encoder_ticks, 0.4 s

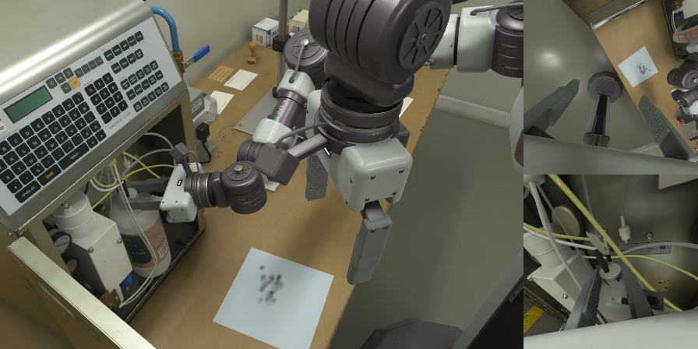R joints 72 38 -106 85 26 -70 -92, 755 -303 230, 90 -38 -22, -39 -92 -1, 33. L joints 138 4 -118 80 -78 50 159, 515 40 464, 0 0 -100, 0 -100 0, 104. Torso joints 804. Camera 672 290 817, -21 -69 -70, -96 28 1
2865,2481,845,3019,2343,1256,1003,33,3613,2093,707,2955,1165,2620,3860,104,804

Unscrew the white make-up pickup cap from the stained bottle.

2853,2386,879,2926,2340,1092,1010,0,3612,2097,709,2959,1165,2618,3863,104,805
